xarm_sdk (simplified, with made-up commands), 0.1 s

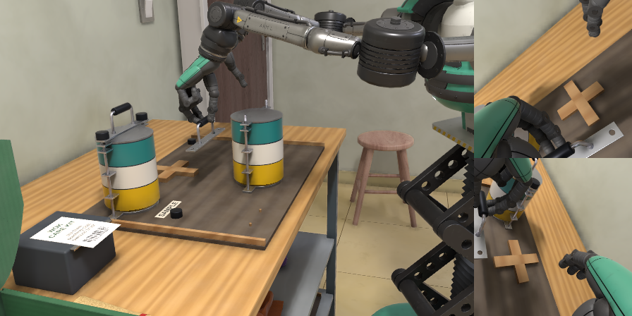R 617 -179 1005, 0 0 -100, 94 35 0, 96, tips 15 -26 115, 22 119 115, 4 120 116, -13 121 113, -28 116 93. L 653 9 983, -15 8 -99, -90 41 17, 10, tips 15 -35 124, 24 -59 125, 6 -60 125, -10 -40 58, -21 -40 53. Base. Camera 649 1037 1241, -6 -94 -33, -100 8 -5
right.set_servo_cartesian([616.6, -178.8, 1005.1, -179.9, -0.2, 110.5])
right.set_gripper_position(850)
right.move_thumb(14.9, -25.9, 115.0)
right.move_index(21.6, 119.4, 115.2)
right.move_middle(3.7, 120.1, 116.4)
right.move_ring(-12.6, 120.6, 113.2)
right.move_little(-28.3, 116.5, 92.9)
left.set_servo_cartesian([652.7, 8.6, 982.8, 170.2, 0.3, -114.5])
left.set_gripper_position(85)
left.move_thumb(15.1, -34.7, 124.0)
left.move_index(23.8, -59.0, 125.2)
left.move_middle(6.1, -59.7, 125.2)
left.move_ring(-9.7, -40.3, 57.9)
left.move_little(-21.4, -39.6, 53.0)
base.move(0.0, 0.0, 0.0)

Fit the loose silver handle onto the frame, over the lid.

right.set_servo_cartesian([616.5, -178.7, 1005.1, -179.9, -0.2, 110.5])
right.move_thumb(14.9, -26.1, 114.8)
right.move_middle(3.7, 120.0, 116.2)
right.move_ring(-12.6, 120.8, 113.1)
right.move_little(-28.5, 117.6, 92.3)
left.set_servo_cartesian([634.9, 8.5, 1031.3, 170.1, 0.3, -114.5])
left.set_gripper_position(0)
left.move_thumb(16.9, -52.3, 118.1)
left.move_index(21.8, -50.0, 122.4)
left.move_middle(5.3, -51.7, 122.0)
left.move_ring(-9.8, -40.7, 57.2)
left.move_little(-21.4, -40.6, 51.0)
